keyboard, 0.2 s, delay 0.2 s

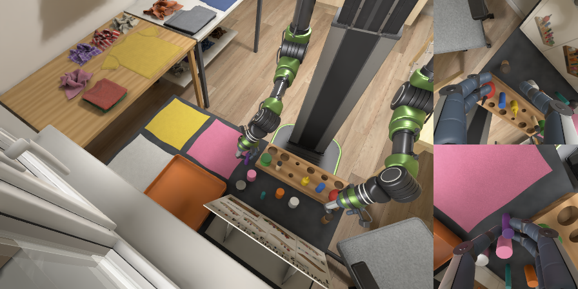R 72 926 496, 0 100 1, 92 0 38, 9, tips 0 -13 145, 12 15 146, -12 13 147. L 367 837 229, -1 100 0, -100 -1 -4, 47, tips 0 33 146, 12 -32 146, -12 -32 147. Base. Camera 1000, -6 85 52, 100 7 0

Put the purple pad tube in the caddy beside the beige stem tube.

R> r10 w1 x9 L> x1
